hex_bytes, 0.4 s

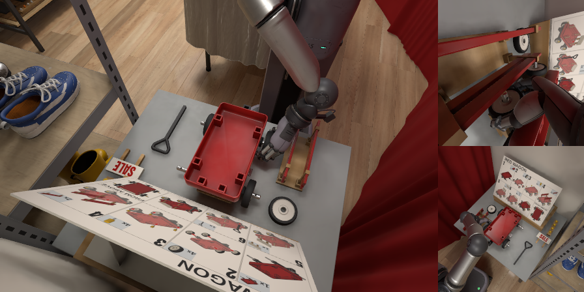R 133 603 368, -38 84 39, -36 25 -90, 66, tips 13 0 104, 18 79 106, 4 79 106, -10 75 103. Base. Camera 653, 0 86 51, 100 0 0

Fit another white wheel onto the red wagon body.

8008008008008008002038027597F280386A7F980085E802801821800800800800
